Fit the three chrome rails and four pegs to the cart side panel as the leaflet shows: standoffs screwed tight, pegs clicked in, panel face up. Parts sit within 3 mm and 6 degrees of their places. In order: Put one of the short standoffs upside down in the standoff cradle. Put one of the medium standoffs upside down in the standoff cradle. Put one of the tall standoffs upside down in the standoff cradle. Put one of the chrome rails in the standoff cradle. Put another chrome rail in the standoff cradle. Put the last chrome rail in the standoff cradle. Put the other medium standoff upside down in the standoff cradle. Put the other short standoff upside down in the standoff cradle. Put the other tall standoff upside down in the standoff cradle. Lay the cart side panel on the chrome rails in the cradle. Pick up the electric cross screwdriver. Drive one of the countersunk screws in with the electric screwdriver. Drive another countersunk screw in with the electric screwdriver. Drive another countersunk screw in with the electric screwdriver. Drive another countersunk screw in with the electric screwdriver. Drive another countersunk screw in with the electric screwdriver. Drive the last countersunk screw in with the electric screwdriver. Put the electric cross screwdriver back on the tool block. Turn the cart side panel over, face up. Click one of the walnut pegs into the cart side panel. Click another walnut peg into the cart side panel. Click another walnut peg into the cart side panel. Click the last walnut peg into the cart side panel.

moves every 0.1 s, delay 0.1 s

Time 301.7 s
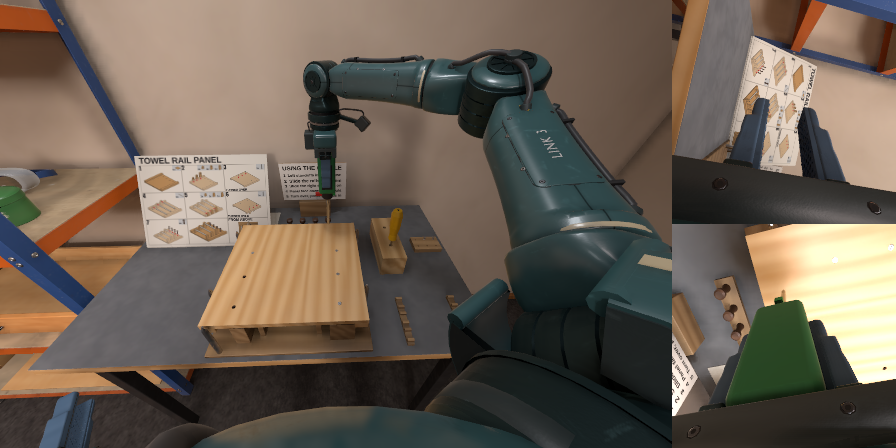C538 R500567380498600500506500400042e559514333 L400608274447501585499400501026e385576174 E468538

R558505514e538508494
R557508514e535510493
R556510513e533511492
R556512512e531512491
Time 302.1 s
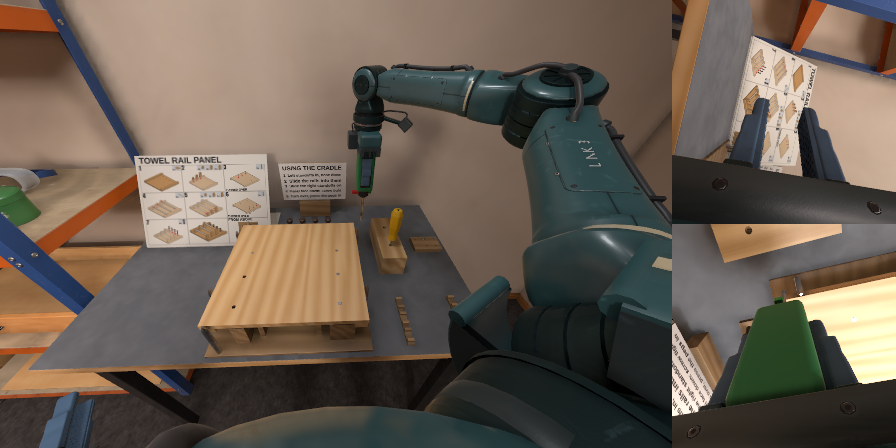C538 R524570386499600500506500400042e574518330 L400608274447501585499400501026e385576174 E468538

R556514511e530514490
R556516510e528519491
R556517510
R556518510
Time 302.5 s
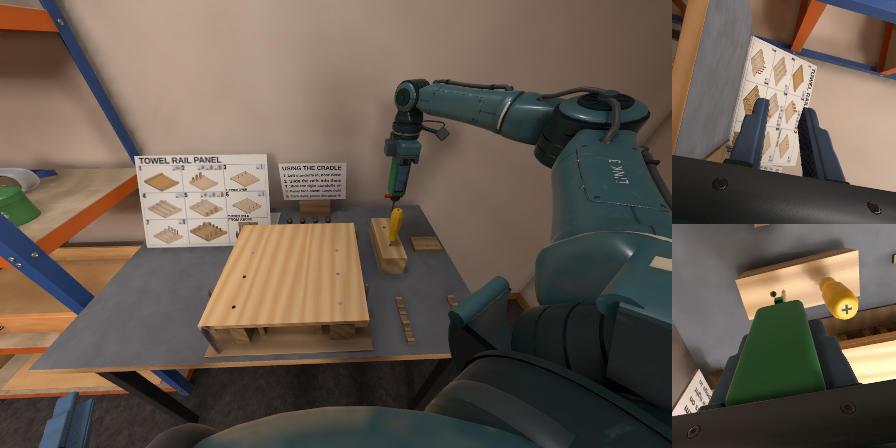C538 R548578391499600500506500400042e586525326 L400608274447501585499400501026e385576174 E468538

R555517509
R551517508
R545517508
R532518506
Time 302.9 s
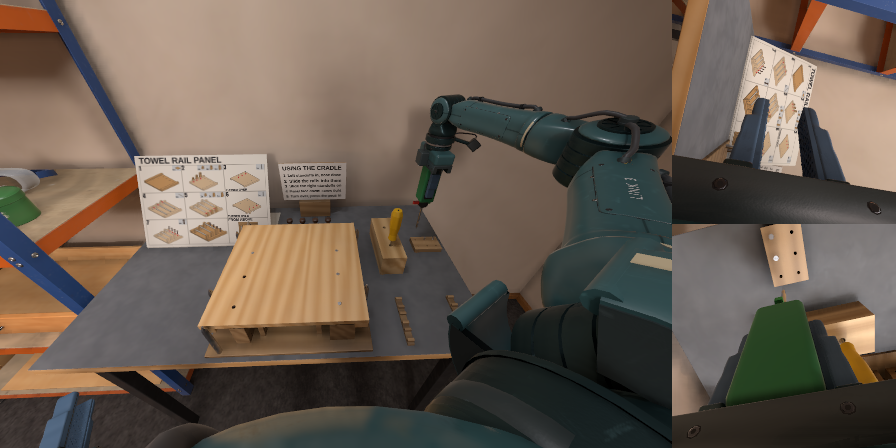C538 R570586395499600500506500400042e593531323 L400608274447501585499400501026e385576174 E468538

R518516503
R507509501
hold
hold
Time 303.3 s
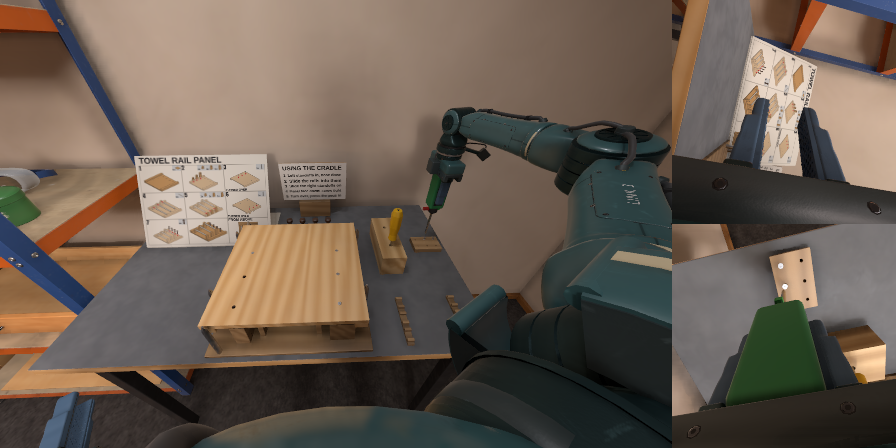C538 R575590395499600501506501400042e593533322 L400608274447501585499400501026e385576174 E468538

hold
hold
R499499500
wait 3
R500503498499490500500
R501507497499479500500e501500499
R501507497500472500500e502499499
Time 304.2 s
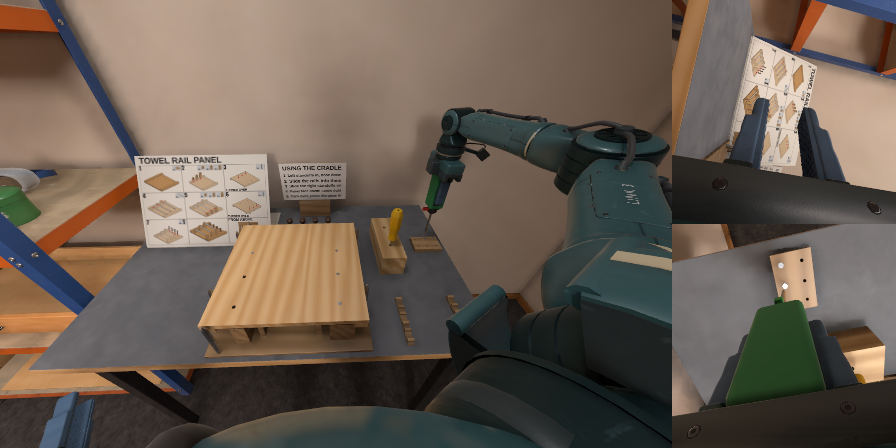C538 R575591395499600500516500401042e593533322 L400608274447501585499400501026e385576174 E468538

R501505498500469501500
R500505499500475501500
R500505500500487500500
R500503500500512499500
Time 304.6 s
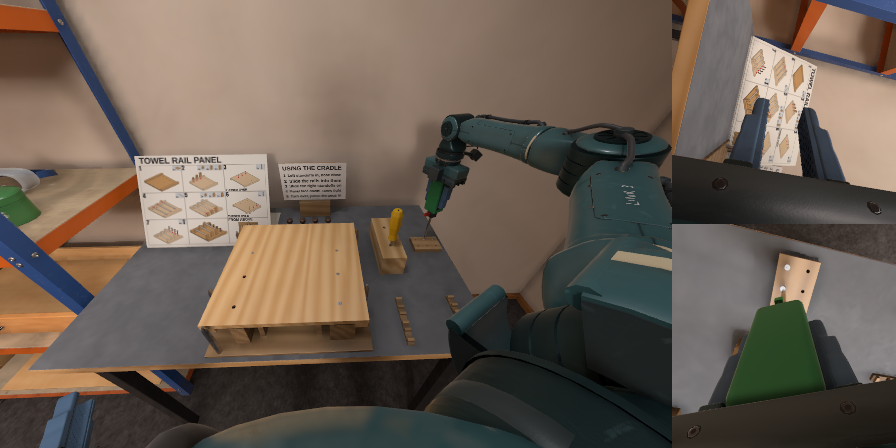C538 R575594395499600500551500414042e594533322 L400608274447501585499400501026e385576174 E468538

R500503500500535499500
R500503500501548499500
R500504500501552500500
R500503500500553500500
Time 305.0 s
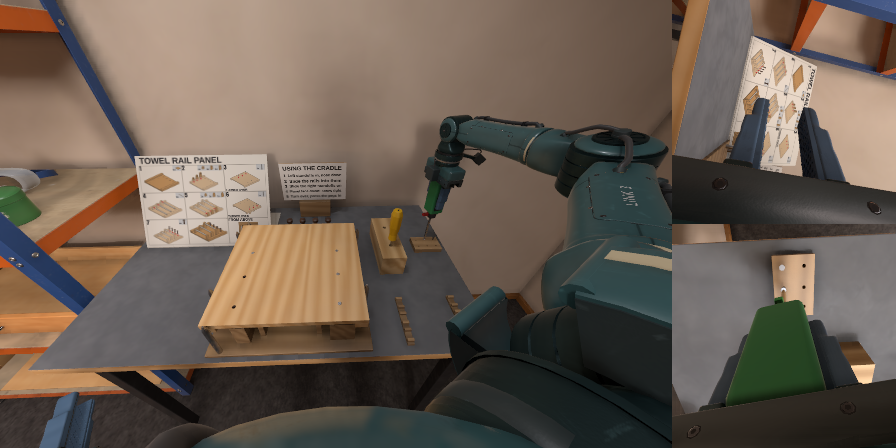C538 R575595395500600501503501400042e594534322 L400608274447501585499400501026e385576175 E468538

R500503500500546500500
R500503500500514500500
R501503499500481501500
R501503499499463501500
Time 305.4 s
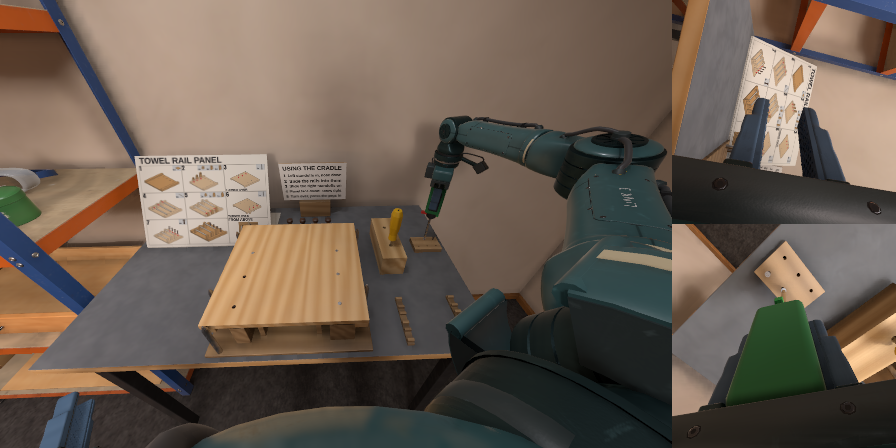C538 R575595395500600500464500407042e594535322 L400608274447501585499400501026e385576175 E468538

R500503500499462501500
R500501500499475500500
R500498500
R501494500
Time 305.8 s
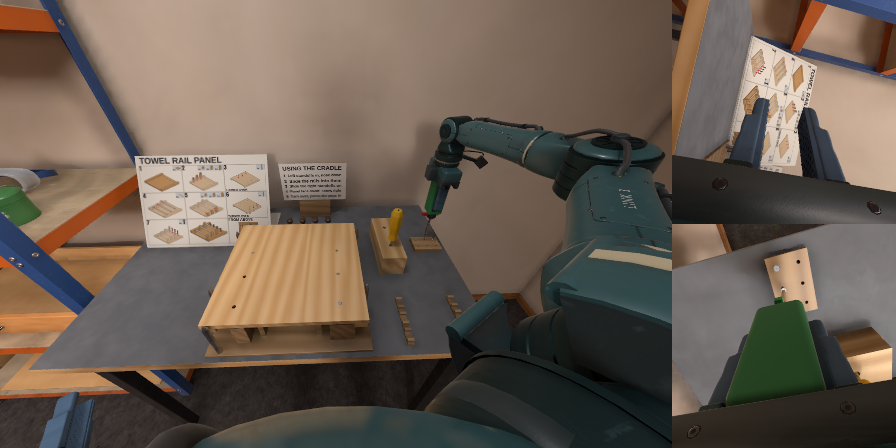C538 R575595395500600500505500400042e594535322 L400608274447501585499400501026e385576175 E468538

R501488500
R500482500e500492498
R499480500
R499486500
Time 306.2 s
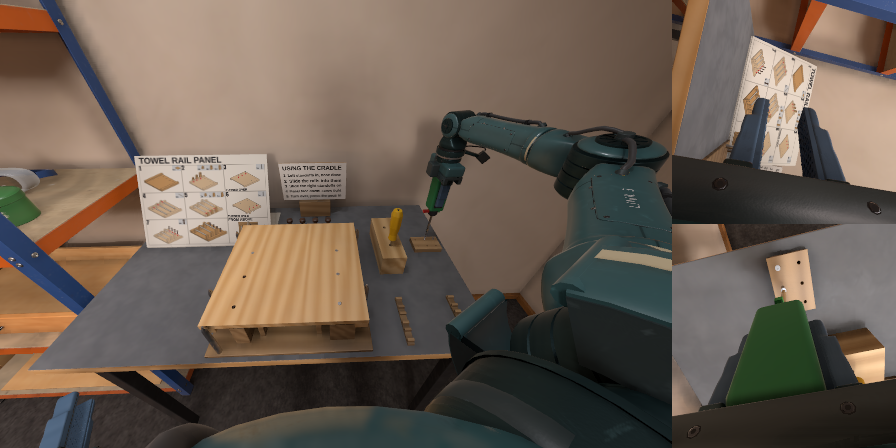C538 R575590395499600500506500400042e594533322 L400608274447501585499400501026e385576174 E468538

hold
hold
hold
hold
R493488498
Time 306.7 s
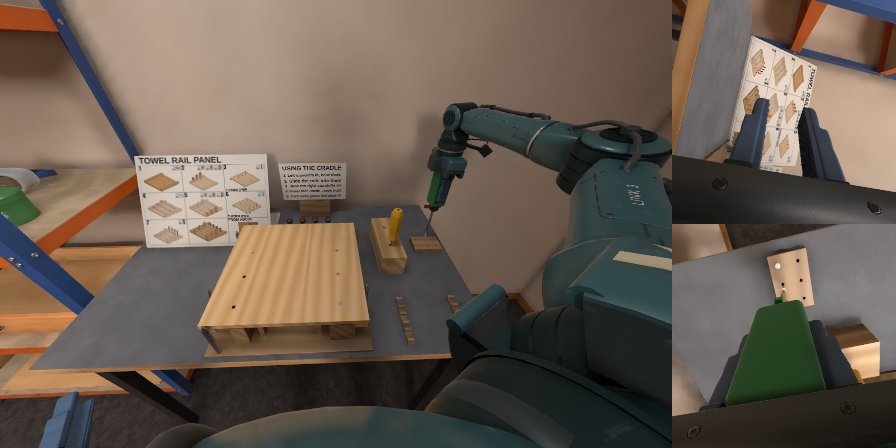C538 R575588395499600500506500400042e594533322 L400608274447501585499400501026e385576174 E468538

R483477495
R468471492
R456471488
R449471486
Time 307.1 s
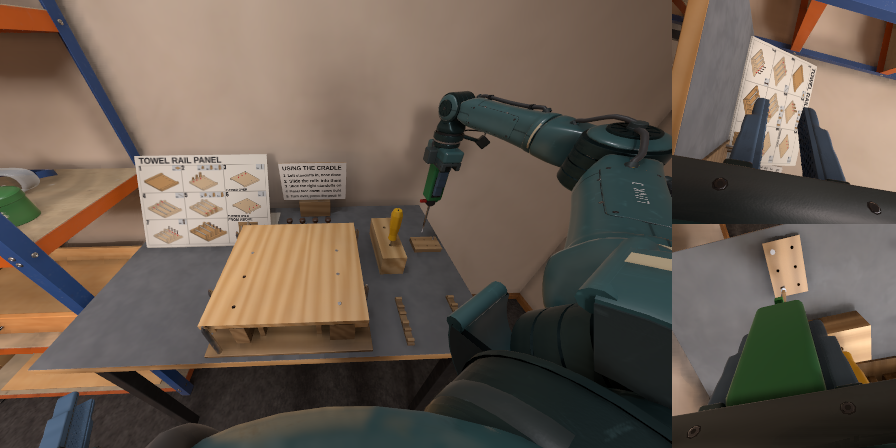C538 R566579392500600500506500400042e592530323 L400608274447501585499400501026e385576174 E468538

R448472485e487484505
R448472485500500501500
R448473485
R446477484
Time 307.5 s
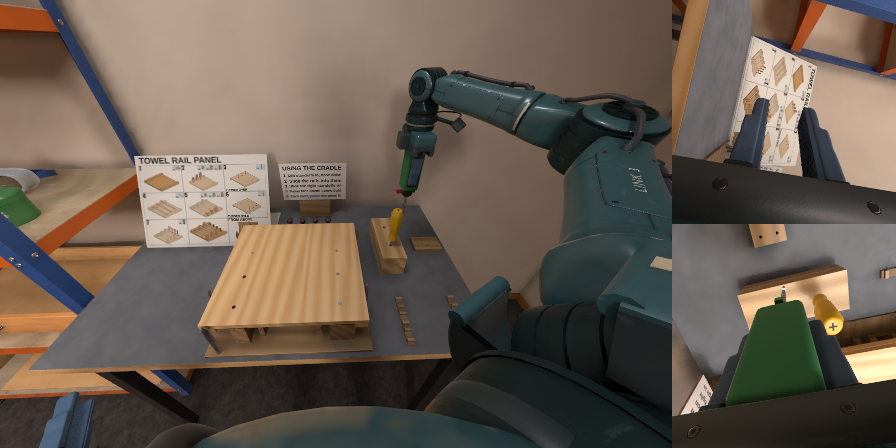C538 R544567386499600500506500400042e586523326 L400608274447501585499400501026e385576174 E468538

R446481482
R445488478e477486507
R446495474e478487506
R446498472e477490506
